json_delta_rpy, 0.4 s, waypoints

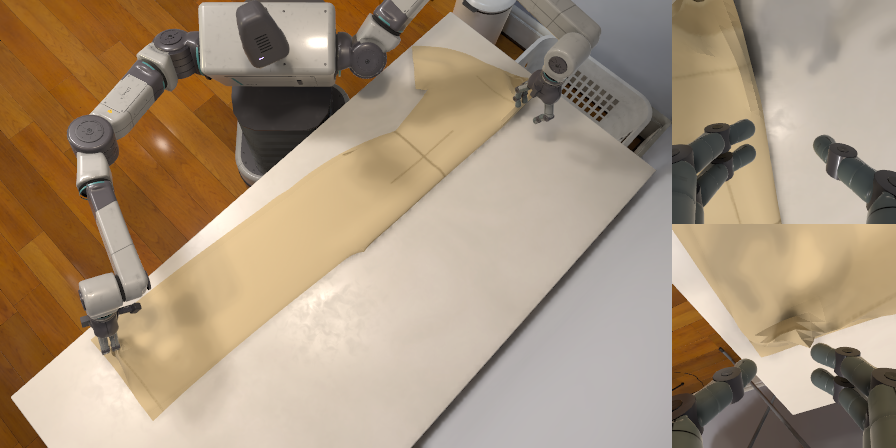R 896 -392 83, 26 -31 -91, 89 45 10, 44, tips 0 -31 146, 12 30 147, -12 30 147. L 296 706 140, 0 0 -100, 85 53 0, 47, tips 0 33 146, 12 -31 146, -12 -31 147. Camera 1018 182 1351, -31 0 -95, 0 100 0

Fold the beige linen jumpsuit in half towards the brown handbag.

{"right": {"position": {"x": 44.2, "y": -28.6, "z": -21.1}, "rotation": {"roll": 21.4, "pitch": -11.3, "yaw": -17.1}, "thumb": {"thumb_x": 0.0, "thumb_y": -0.1, "thumb_z": 0.0}, "index": {"index_x": 0.0, "index_y": 0.1, "index_z": 0.0}, "middle": {"middle_x": 0.0, "middle_y": 0.1, "middle_z": 0.0}}, "left": {"position": {"x": 0.0, "y": 0.2, "z": -0.2}, "grip": 0.38, "thumb": {"thumb_x": 0.0, "thumb_y": -0.3, "thumb_z": 0.0}, "index": {"index_x": 0.0, "index_y": -0.3, "index_z": 0.1}, "middle": {"middle_x": 0.0, "middle_y": 0.1, "middle_z": -0.2}}}
